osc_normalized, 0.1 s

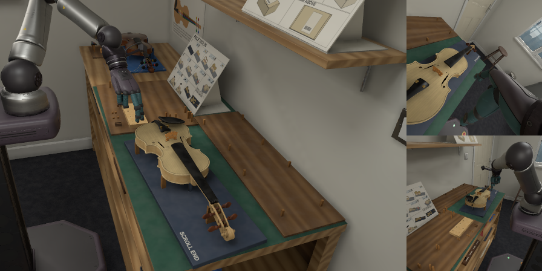R 374 -169 232, 0 0 -100, 21 -98 0, 96, tips 15 -12 123, 24 105 124, 7 107 125, -10 41 66, -21 39 60. Base. Camera 150 -1195 775, 37 77 -52, 92 -39 8

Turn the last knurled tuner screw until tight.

[-0.036, -0.011, 0.011, 0.001, -0.001, 0.090, -1.00, 0.000, 0.000, 0.000, 0.000, 0.000, 0.000, 0.000, 0.000, 0.000, 0.000, 0.000, 0.000, 0.000, 0.000, 0.000, 0.000, 0.000, 0.000]
